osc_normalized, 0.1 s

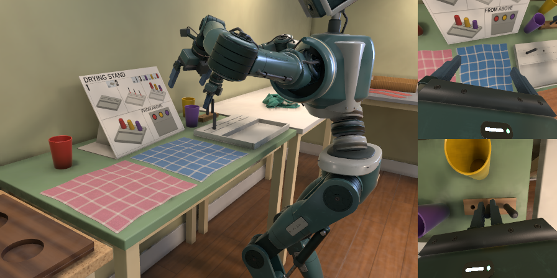R 641 -217 66, 33 5 -94, 17 -99 1, 13. L 401 268 263, 55 -20 -81, -34 -94 -1, 110. Base. Camera -258 1165 436, 51 -80 -31, -84 -54 3

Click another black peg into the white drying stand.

[-0.001, 0.006, 0.075, 0.000, 0.000, 0.000, 1.00, 0.000, 0.000, 0.000, 0.000, 0.000, 0.000, -1.00, 0.000, 0.000, 0.000]
